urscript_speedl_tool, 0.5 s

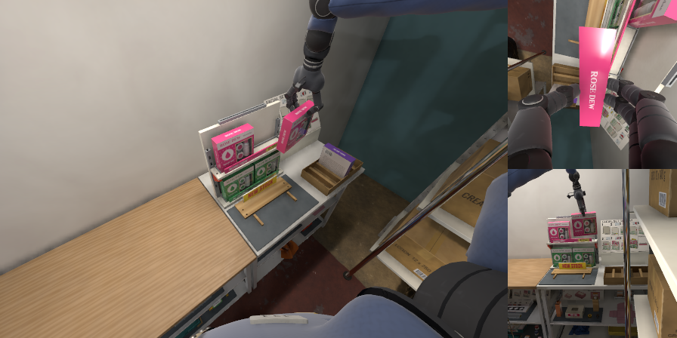R 191 385 701, 1 98 19, -74 -12 66, 38, tips 0 -31 176, 15 30 177, -15 30 178. Base. Camera 1745, 0 72 69, 100 0 0

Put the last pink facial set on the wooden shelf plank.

speedl(in_tool([0.075, 0.190, 0.077, 0.00, -0.04, 0.36]), a=5)
rq_move(215)
set_thumb([0.000, 0.000, 0.000])
set_index([0.000, 0.000, 0.000])
set_middle([0.000, 0.000, 0.000])
set_base([0.000, 0.000, -0.002])
